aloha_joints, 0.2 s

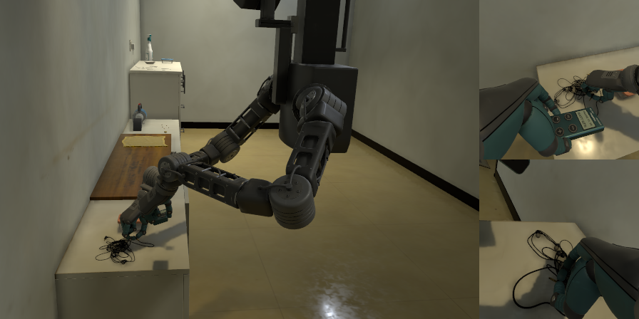R joints 37 13 -56 72 31 -50 11, 578 14 21, -1 0 -100, 80 60 -1, 0, tips 18 37 106, 19 54 108, 6 44 64, -10 42 57. L joints 33 51 -47 111 58 -65 60, 490 155 165, -28 -46 -84, -94 -2 33, 25, tips 14 -20 124, 14 -74 125, 6 -45 62, -10 -43 56. Torso joints 56. Base. Camera 452 1412 715, -15 -95 -28, -99 15 4
[0.576, 0.896, -0.822, 1.939, 1.018, -1.139, 1.043, 0.26, 0.014, -0.020, 0.124, 0.014, -0.074, 0.125, 0.006, -0.045, 0.062, -0.010, -0.043, 0.056, 0.638, 0.222, -0.985, 1.253, 0.538, -0.865, 0.184, 0.00, 0.018, 0.037, 0.106, 0.019, 0.054, 0.108, 0.006, 0.044, 0.064, -0.010, 0.042, 0.057, 0.056, 0.000, 0.000, 0.000]

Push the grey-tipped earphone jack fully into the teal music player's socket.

[0.576, 0.896, -0.822, 1.939, 1.018, -1.139, 1.042, 0.11, 0.016, -0.045, 0.117, 0.018, -0.049, 0.118, 0.006, -0.045, 0.063, -0.010, -0.043, 0.055, 0.637, 0.248, -0.964, 1.355, 0.514, -0.945, 0.242, 0.00, 0.020, 0.055, 0.094, 0.023, 0.037, 0.095, 0.006, 0.044, 0.065, -0.010, 0.042, 0.058, 0.056, 0.000, 0.000, 0.000]
